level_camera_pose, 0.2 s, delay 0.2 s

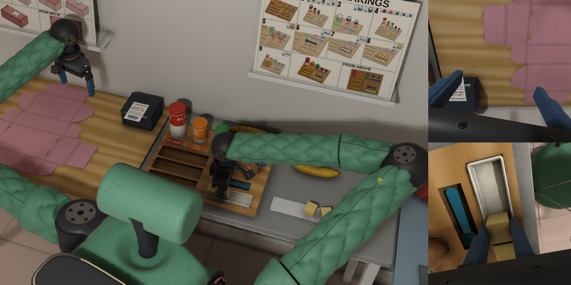R 38 1307 1013, 0 100 1, -31 1 -95, 31. L -446 1116 1298, 0 100 0, -85 0 52, 110. Camera 1359, 0 73 68, 100 -1 0
R509827503500600501469501405031 L389779575500600500415500552110

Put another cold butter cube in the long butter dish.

R509827503500600501469501405028
